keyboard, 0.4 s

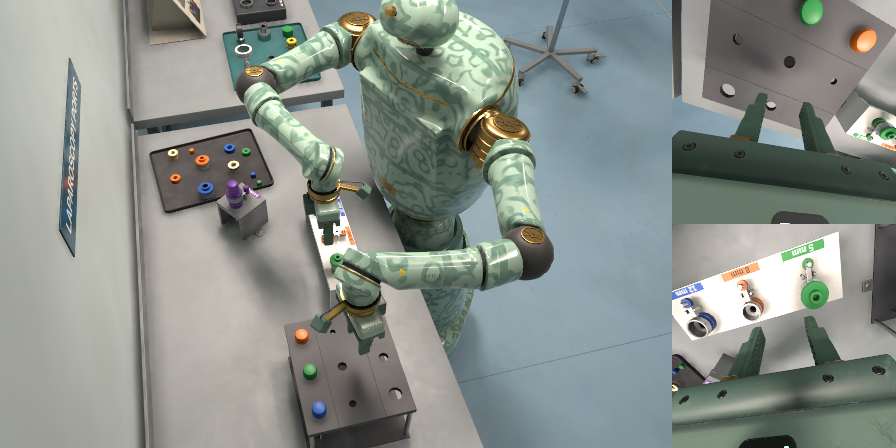R -23 1071 888, 2 100 -1, 18 -1 -98, 48. L 42 1023 587, 0 100 0, -39 0 92, 40. Base. Camera 1254, 0 76 65, 100 0 0

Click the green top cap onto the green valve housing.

R> a50 f22 w91 q4
